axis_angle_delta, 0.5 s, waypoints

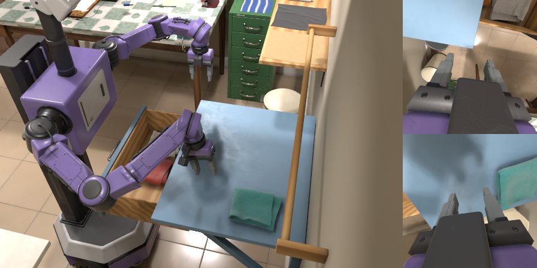R 585 -153 875, 23 0 -97, 97 -1 23, 50. L 459 288 931, 0 0 -100, -100 2 0, 61. Base. Camera 808 -971 1865, -20 69 -70, 97 25 -3

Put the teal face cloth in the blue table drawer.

right position: 10.0 -5.2 -3.6; rotation: -0.28 -0.95 -0.16 0.2
left position: 0.0 0.0 0.0
